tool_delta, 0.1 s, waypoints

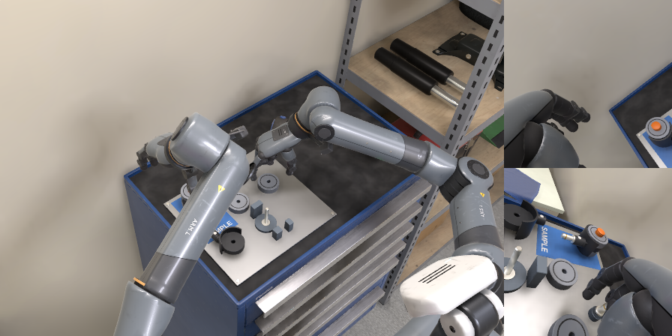R 83 1042 891, -1 100 0, -99 -1 -11, 48, tips 17 2 124, 28 90 125, 6 44 75, -13 40 67. L -116 834 697, 0 100 0, 65 0 -76, 96, tips 17 13 122, 29 -106 123, 6 -107 125, -18 -107 121. Base. Camera 1100, 3 76 65, 100 -4 0

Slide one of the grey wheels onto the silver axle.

R496502509500501501479t501518500i499481500m500500497r500500498 L500500500 B500500500
